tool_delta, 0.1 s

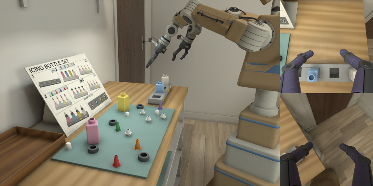R 263 241 1543, -33 84 44, 80 0 60, 62, tips 0 -39 146, 0 39 146. L 54 241 1311, -53 84 12, 23 0 97, 62, tips 0 40 146, 0 -38 146. Base. Camera 425, 0 30 95, 100 0 0

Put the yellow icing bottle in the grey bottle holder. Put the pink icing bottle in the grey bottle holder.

R500501499500500500501t500499500i500500500 L500500499500500500501t500500500i500500500 B498550533
